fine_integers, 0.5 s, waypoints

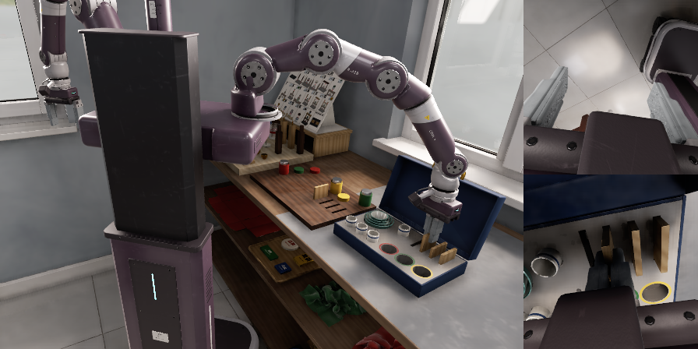R 92 -684 81, 0 0 -100, -73 -69 0, 7. L 203 516 258, 0 0 -100, 0 -100 0, 94. Base. Camera -825 -400 645, 89 19 -42, 22 -97 3
9225,-68392,8131,28800,-12445,18,688,20308,51564,25847,31416,-2,-16,9400,0,0,0

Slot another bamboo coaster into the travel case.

9228,-68429,6458,28788,-12443,21,0,20303,51587,25833,31406,-1,-14,9400,-1,0,-1
